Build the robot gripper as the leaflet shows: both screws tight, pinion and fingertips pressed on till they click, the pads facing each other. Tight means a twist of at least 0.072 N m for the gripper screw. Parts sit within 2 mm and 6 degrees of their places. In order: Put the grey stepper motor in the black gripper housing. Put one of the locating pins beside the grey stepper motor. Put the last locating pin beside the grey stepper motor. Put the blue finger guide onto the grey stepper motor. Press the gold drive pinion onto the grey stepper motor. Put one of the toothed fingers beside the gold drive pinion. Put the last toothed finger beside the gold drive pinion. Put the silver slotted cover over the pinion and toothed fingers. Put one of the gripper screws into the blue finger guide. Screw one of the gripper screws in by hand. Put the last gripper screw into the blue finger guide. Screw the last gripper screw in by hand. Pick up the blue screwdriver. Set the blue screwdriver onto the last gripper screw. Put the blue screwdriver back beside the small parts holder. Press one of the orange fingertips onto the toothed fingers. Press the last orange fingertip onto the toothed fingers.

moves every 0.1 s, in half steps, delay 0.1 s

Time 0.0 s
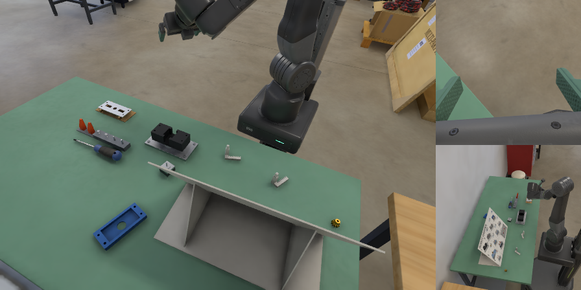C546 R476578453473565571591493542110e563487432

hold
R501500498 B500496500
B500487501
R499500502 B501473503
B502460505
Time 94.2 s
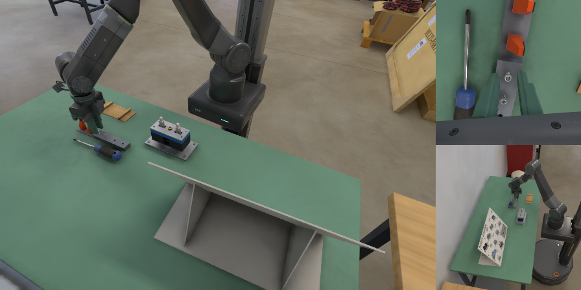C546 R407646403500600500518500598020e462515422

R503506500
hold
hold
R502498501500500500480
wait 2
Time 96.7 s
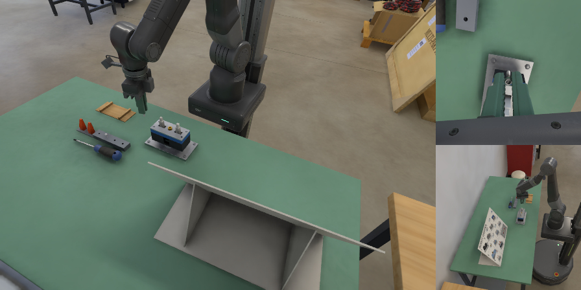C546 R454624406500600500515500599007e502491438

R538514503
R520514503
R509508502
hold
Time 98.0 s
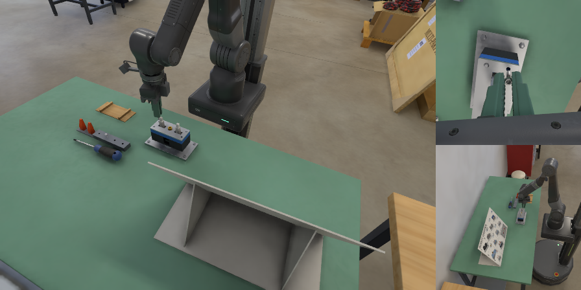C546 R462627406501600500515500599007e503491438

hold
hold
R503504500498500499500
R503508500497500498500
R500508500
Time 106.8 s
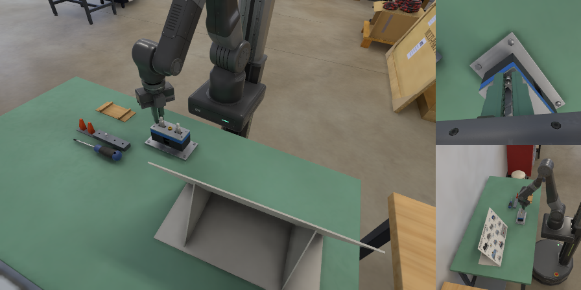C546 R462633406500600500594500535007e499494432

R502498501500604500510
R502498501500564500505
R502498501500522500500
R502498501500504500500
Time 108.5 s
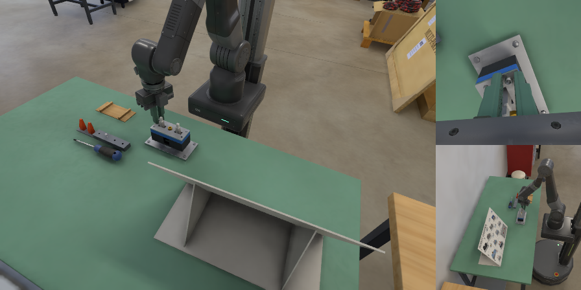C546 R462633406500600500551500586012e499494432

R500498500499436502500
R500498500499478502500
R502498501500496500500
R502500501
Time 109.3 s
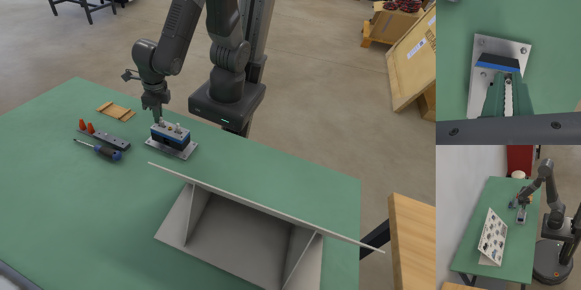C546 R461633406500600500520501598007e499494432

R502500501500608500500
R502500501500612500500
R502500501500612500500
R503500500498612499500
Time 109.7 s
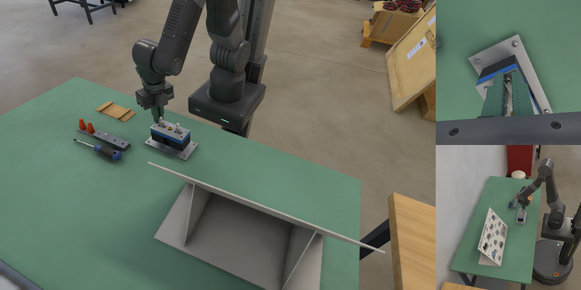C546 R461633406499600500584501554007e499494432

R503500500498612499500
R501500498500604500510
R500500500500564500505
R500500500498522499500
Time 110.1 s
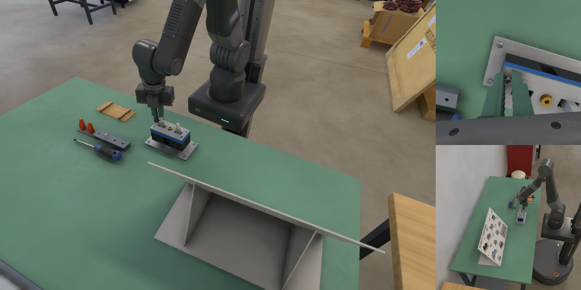C546 R462633406499600500598501480007e499494432

R500500500498504499500
hold
hold
R502498501500492500500
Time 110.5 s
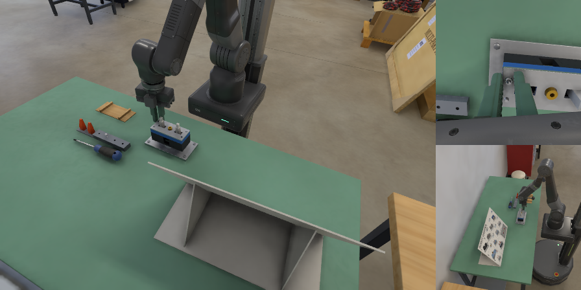C546 R461633406500600500597500475012e499494432

R502498501500452500500
R502500501500412500500
R502500501502392501500
R500500500500388503500
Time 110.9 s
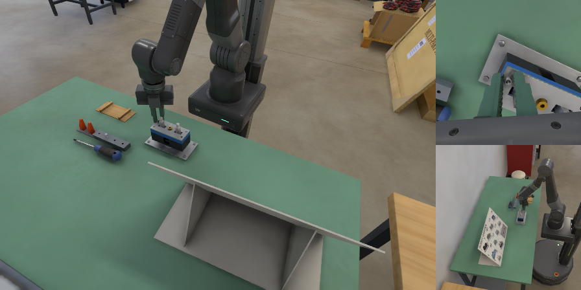C546 R462633406500600500596500530012e499494432

R500498500500388500500
R502498501500388500500
R502500501500388500500
R502500501500396500487
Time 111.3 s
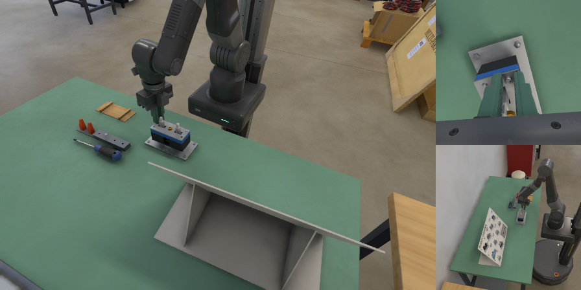C546 R462633406500600500542500591012e499494432

R500500500500436500500
R500498500500476500500
hold
R500498500499508502500
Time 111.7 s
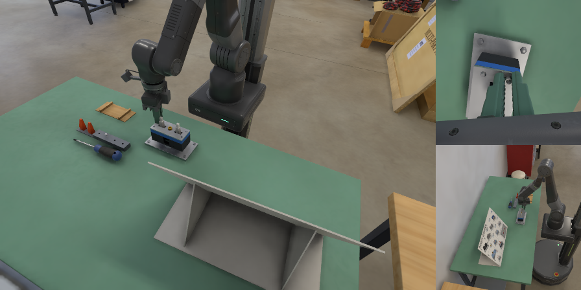C546 R462633406500600500513500599007e499494431

R500498500499548502500
R500498500500590500500
R502498501500608500500
R502498501500610500500
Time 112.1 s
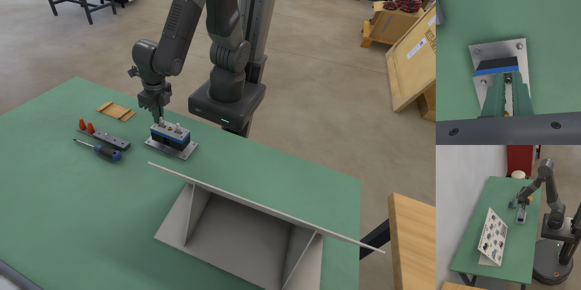C546 R462633406500600500563500577007e499494431

R502498501498612499500
R502498501498612499500
R502498501500612500500
R502498501500604500510
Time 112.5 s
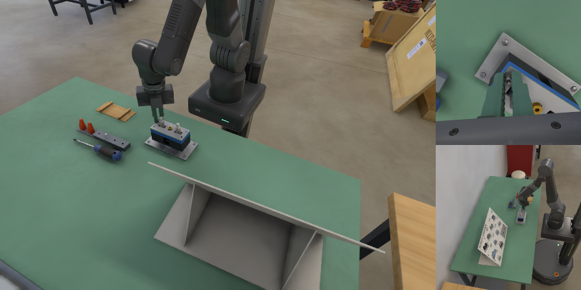C546 R462634406500600500600500505007e499494432

R502498501500566500505
hold
hold
hold
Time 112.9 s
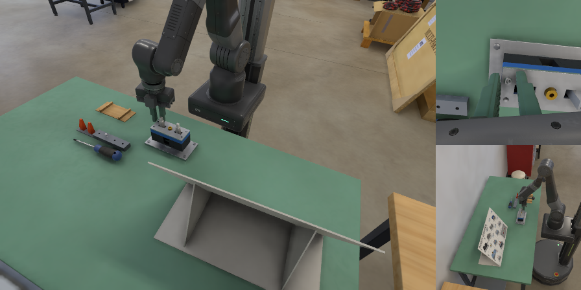C546 R462633406500600500597500476012e499494432

hold
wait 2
R500500500500454500500
R500500500500408500500
R502500501500390500500
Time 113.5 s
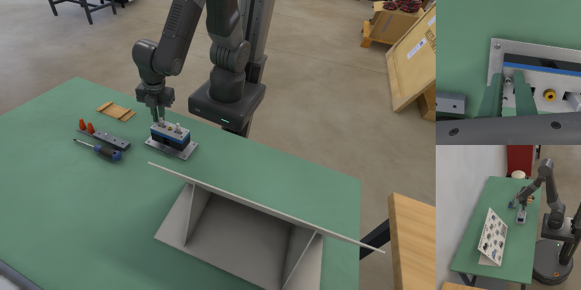C546 R461633406500600500600500499012e499494431

R502498501500388500500
R502498501500388500500
R500500500500388500500
R499500502500388500500
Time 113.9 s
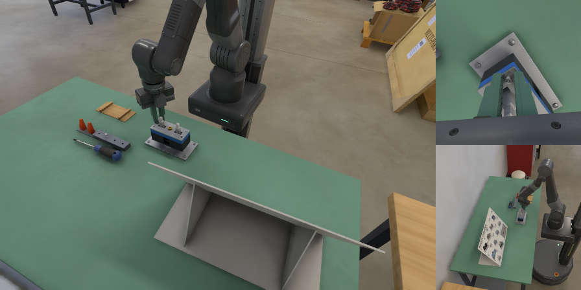C546 R462633406500600500568500573012e499494431

R500500503499396502487
R502498501499434502500
hold
hold
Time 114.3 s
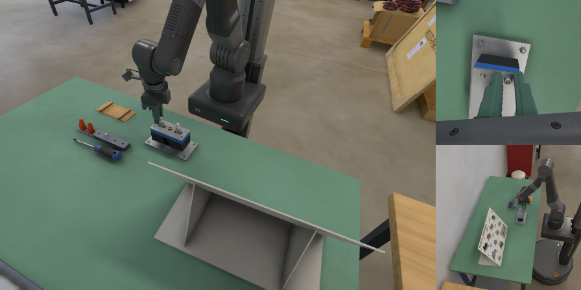C546 R461633406500600499514501599010e499494432

R502500501500500500500
hold
R502500501500508500500
R502500501500546500500
R502500501500588500500
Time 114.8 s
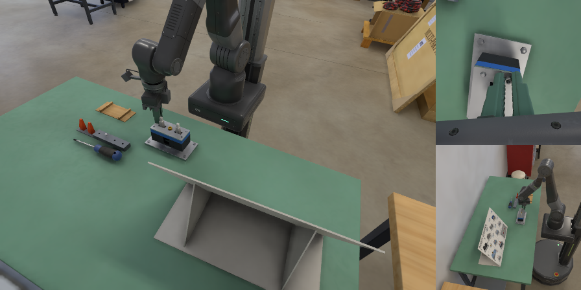C546 R461633406500600499520501598007e499494432

R502500501500608500500
R502500501500612500500
R502500501498612499500
R502500501498612499500
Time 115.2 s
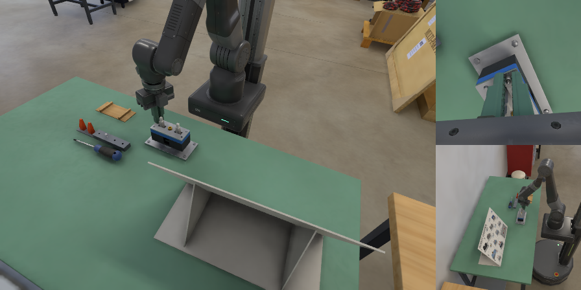C546 R461633406499600500584501554007e499494432

R502500501500612500500
R502500501501604498510
R502500501500566500505
R502500501500524500500
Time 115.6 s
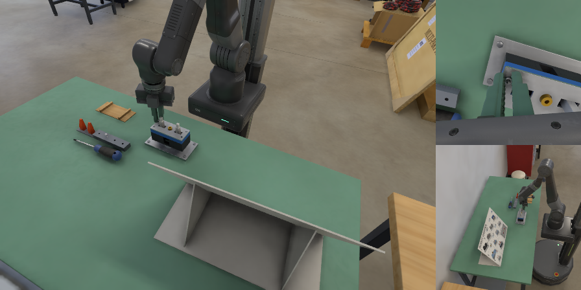C546 R462633406500600500598500480007e499494432

hold
hold
hold
R500498500500492500500
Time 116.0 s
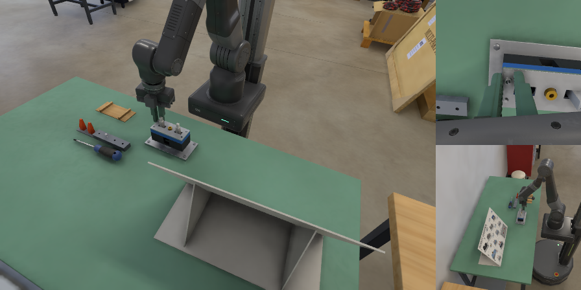C546 R462634406500600500597500475012e499494431

R500498500500452500500
R500500500500412500500
R502500501500392500500
R502500501500388500500
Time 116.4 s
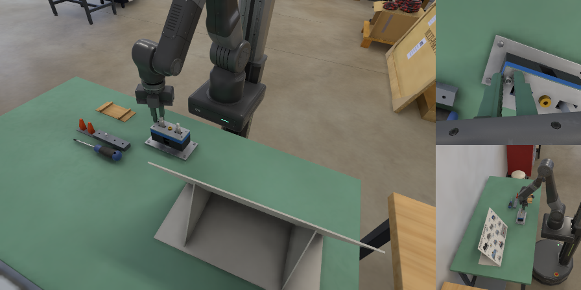C546 R461634406500600500598500519012e499494431

R502498501500388500500
R500498500500388500500
R500500500499388502500
R502500501499396502487
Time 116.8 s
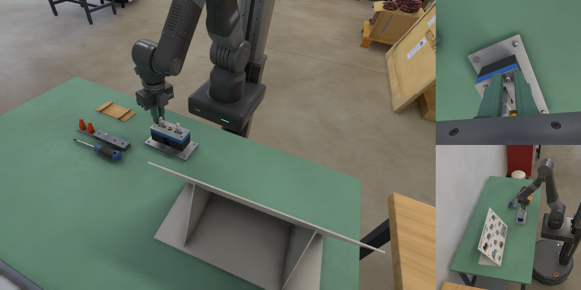C546 R461633406500600500551500586012e499494432

R502498501500436500500
R500498500500476500500
hold
hold
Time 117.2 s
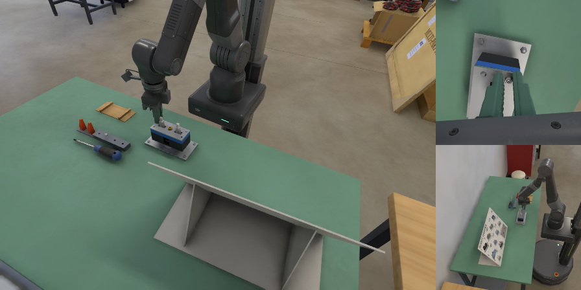C546 R462633406500600500513500599008e499494432

hold
R500500500500508500500
R502500501500548500500
R502500501500590500500
R502500501500608500500
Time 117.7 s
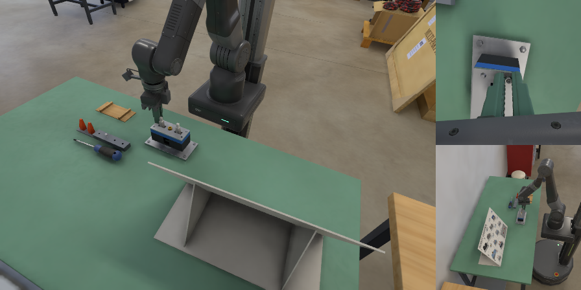C546 R462633406500600500537500593007e499494432

R502500501500610500500
R502500501500610500500
R502500501500612500500
R502500501498612499500
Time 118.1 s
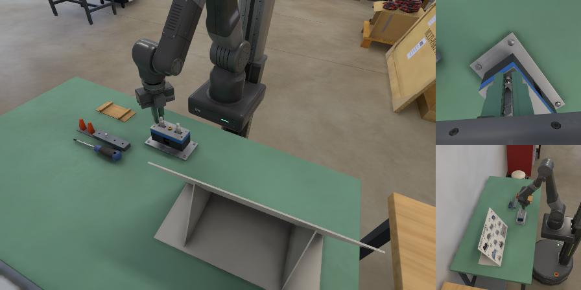C546 R462633406500600500593500536007e499494432

R502500501498604499510
R502500501500566500505
R502500501500524500500
hold
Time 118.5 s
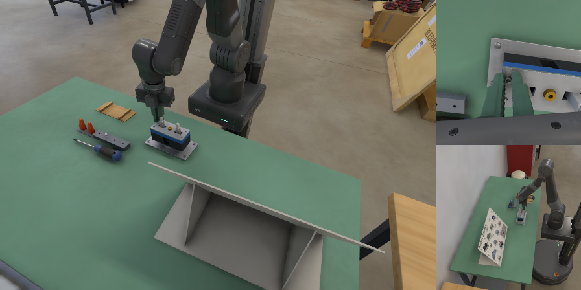C546 R462633406500600500597500476009e499494432

hold
hold
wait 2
R500500500500454500500
R500500500500408500500
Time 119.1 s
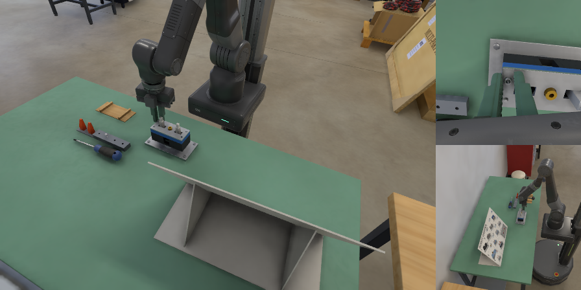C546 R462633406500600500598500480012e499494432

R500498500500390500500
R502498501500388500500
R502500501500388503500
R502500501500388503500
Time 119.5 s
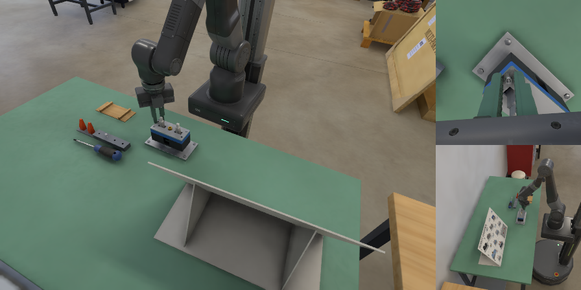C546 R462633406500600500582500557012e499494431

R502498501500388500500
R499498502500396500487
R499500502500434500500
R502500501500476500500
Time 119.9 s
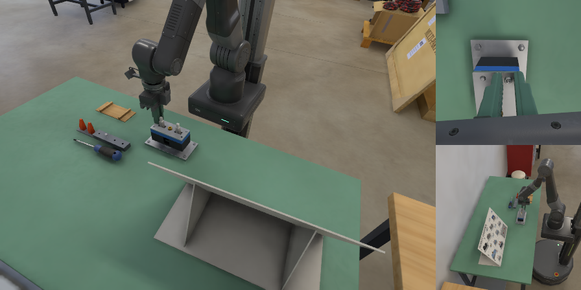C546 R461633406500600500518500598012e499494432

hold
hold
hold
R502500501500508500500
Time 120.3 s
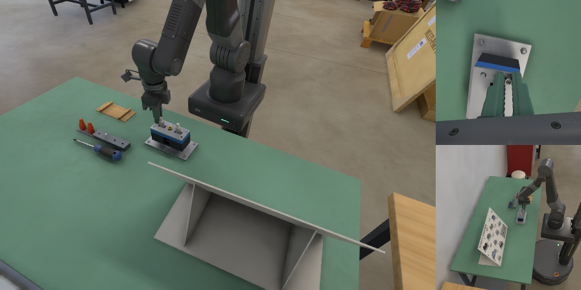C546 R461634406500600500514500599007e499494432

R502500501500546500500
R502500501500588500500
R502500501500608500500
R502500501500612500500
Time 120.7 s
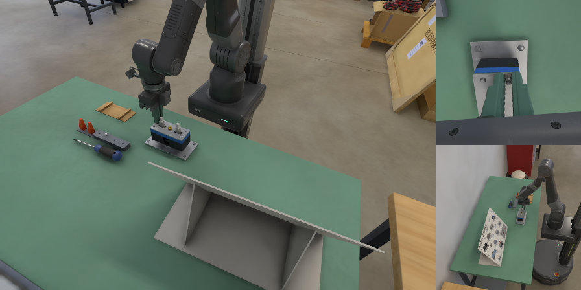C546 R461634406500600500555500584007e499494431

R502500501500612500500
R502500501498612499500
R503500500498612499500
R501500498500604500510
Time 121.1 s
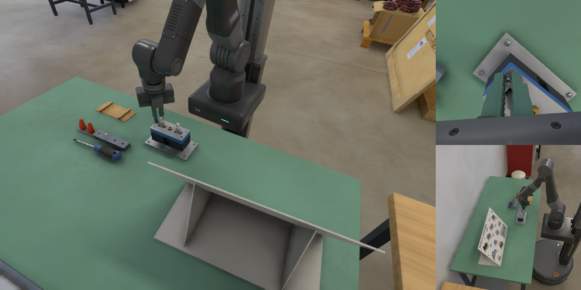C546 R462634406500600500599500515007e499494432

R500500500500564500505
R500500500500524500500
hold
hold
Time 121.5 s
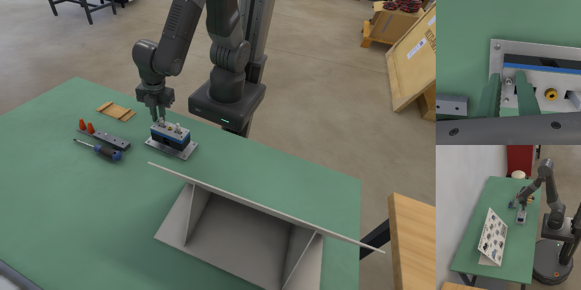C546 R461634406500600500597500475013e499494431

R502498501
R502498501500492500500
R502498501500452500500
R502500501500410500500
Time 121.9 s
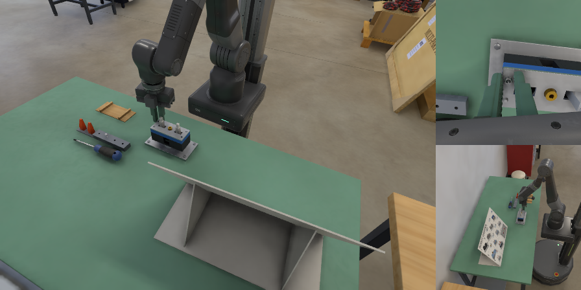C546 R462634406500600500599500490012e499494431

R502500501500392500500
R500500500500390500500
R500498500500388500500
R500498500500388500500
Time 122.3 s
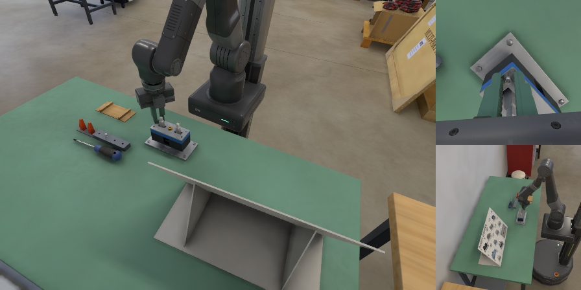C546 R461634406500600500575500566012e499494431

R502498501500388500500
R502500501500396500487
R502500501499434502500
hold
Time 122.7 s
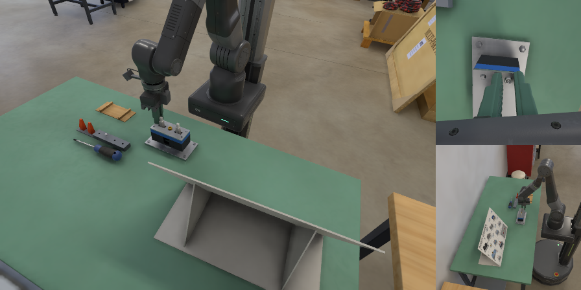C546 R462634406500600500515500599012e499494431

hold
R500498500500500500500
hold
R500498500500508500500
R500498500500546500500
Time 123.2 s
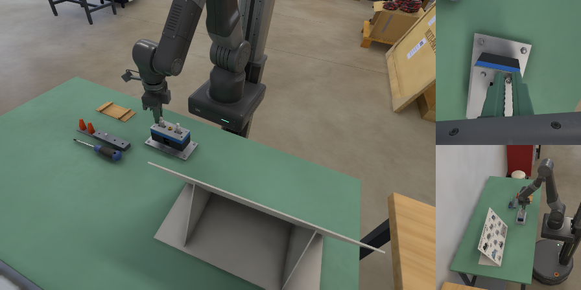C546 R462634406500600500516500599007e499494432

R500498500500588500500
R502498501500608500500
R502498501500612500500
R502498501498612499500
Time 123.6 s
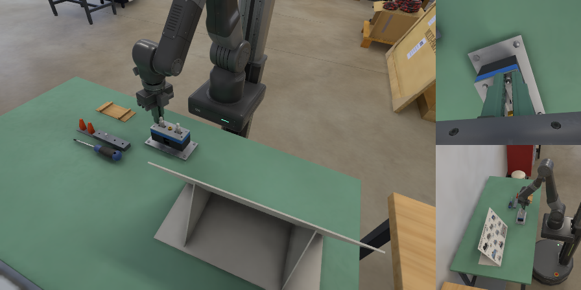C546 R462634406499600500578500562007e499494431

R502498501498612499500
R502498501500612500500
R502498501500604500510
R502498501500564500505
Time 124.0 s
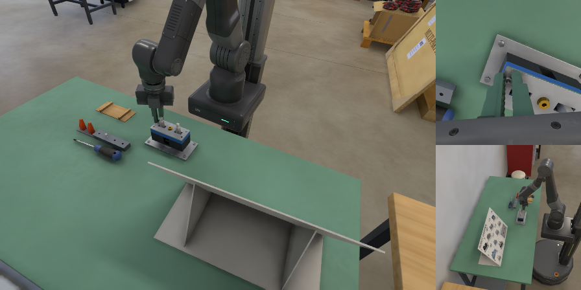C546 R462634406499600500599500486007e499494431

R502498501500524500500
hold
hold
hold
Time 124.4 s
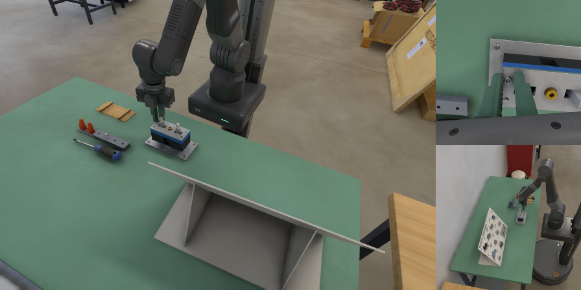C546 R462633406499600500597500475012e499494432

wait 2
R500500500500452500500
R500500500500406500500
R502500501500390500500
R502500501500390500500
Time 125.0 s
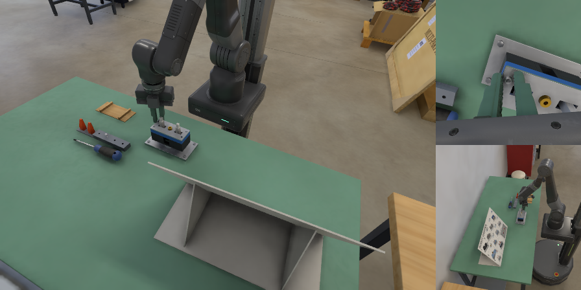C546 R461634406500600500598500520012e499494431

R502498501500388500500
R500498500500388500500
R499500502500388500500
R500500503499396502487
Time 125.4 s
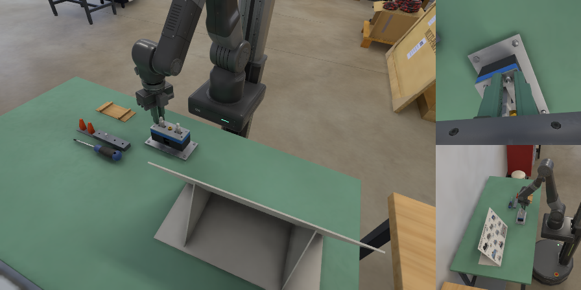C546 R461633406500600500551500586012e499494431

R502498501499434502500
hold
hold
R502500501500500500500
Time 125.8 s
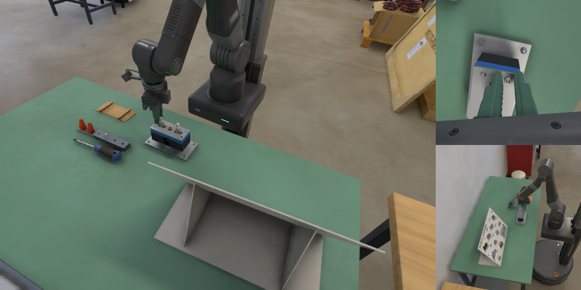C546 R461633406500600499514501599008e499494432

hold
R502500501500508500500
R502500501500546500500
R502500501500588500500
